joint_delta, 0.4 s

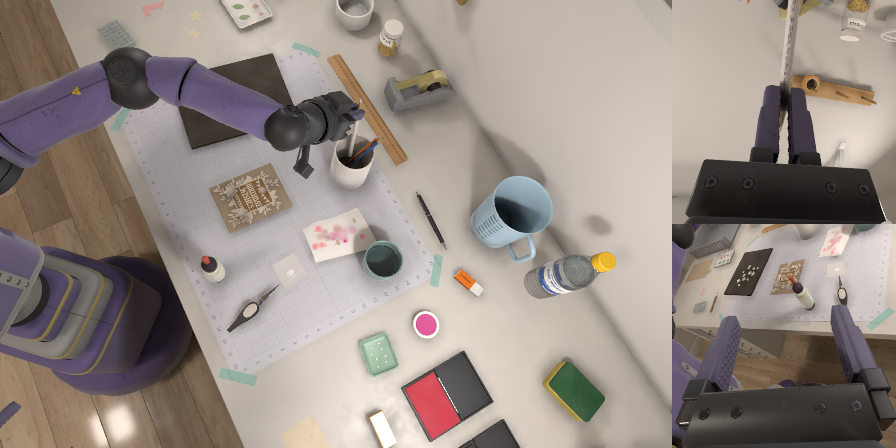R joints 50 47 7 126 -69 79 14, 329 -115 1075, 32 91 -26, 84 -40 -37, 68. L joints 119 49 -123 58 -126 61 -94, 533 466 955, 46 70 -54, -86 50 -9, 6. Torso joints 249. Camera 560 30 1627, 0 32 -95, 95 29 10

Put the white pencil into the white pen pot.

R498500501501500500500500 L429498505499464467566498
